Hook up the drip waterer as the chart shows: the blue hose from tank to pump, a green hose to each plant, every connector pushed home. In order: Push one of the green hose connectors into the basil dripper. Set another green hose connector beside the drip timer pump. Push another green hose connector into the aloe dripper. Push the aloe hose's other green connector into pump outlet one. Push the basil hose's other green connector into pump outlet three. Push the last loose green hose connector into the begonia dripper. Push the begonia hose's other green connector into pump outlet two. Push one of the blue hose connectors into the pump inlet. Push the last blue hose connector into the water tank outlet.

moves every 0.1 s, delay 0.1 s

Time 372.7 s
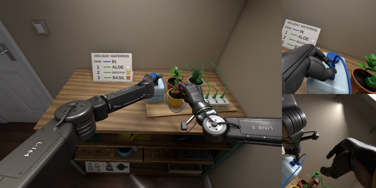C543 R544590354489553584476416549014t513521604i513558606m505537562r492534555l482533550e620559278 L522611398563558551558508419001t516469604i513450605m505463553r492464547l482465543e456575304 E495543

L498498498t497475488i505527486
hold
hold
L498500498t499481492i503521491
Lt500493498i501507498
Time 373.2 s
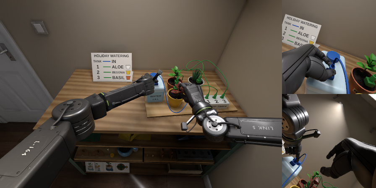C543 R544590353489553584476416549014t513521604i513558606m505537562r492534555l482533550e620559277 L522610397565559547558501419001t513470604i514450605m505463553r492464547l482465543e455574303 E495543

Lt500501500i499500500
Lt500501500i499499500
Lt500502500i499498500
Lt500502500i500498500
Li500498500
hold
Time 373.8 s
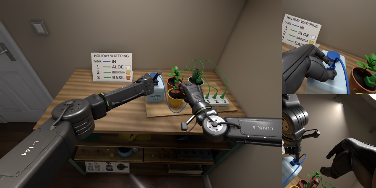C543 R544590353489553584476416549014t513521604i513558606m505537562r492534555l482533550e620559277 L522610397565559547558501419006t514473604i514446605m505463553r492464547l482465543e455574303 E495543

L498498498t500503500m500501503r500500501l500501502
L494495494t499503500i499500500m500500505r500502505l500501503e491496501
L488490490t499504500i499498500m500500505r500501504e481494503
L482482486t499504500i499497500m500502504r500501503l501501504e469490503
L477472484i500497500m500500505r500502503
L480458486i500498500r500502503l501501503
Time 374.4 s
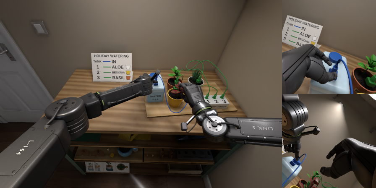C543 R544590353489553584476416549014t513521604i513558606m505537562r492534555l482533550e620559277 L519608395565559547558501419011t513478604i513444605m505464558r492465551l482467546e449572304 E495543

L486446489t500502500i500497500
L493437493t500508500i500492500r500500502e485467504
L497434495t500513500i500488500l500500501e490463503
L498435488t500517500i500484500e491464503
L497440477t500514500i500487500r500499501e485468500
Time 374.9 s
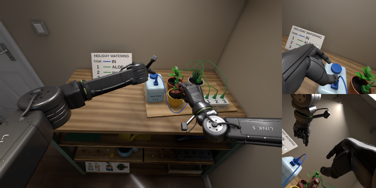C543 R545590353489553584476416549014t513521604i513558606m505537562r492534555l482533550e620559277 L514588392565559547558501419023t513485604i513436605m505463562r492467554l482468549e439562305 E495543

L495450462e477476498
L493460449e473481495
L492468441e470486493
L492472439e474485493
L493476442e477476492
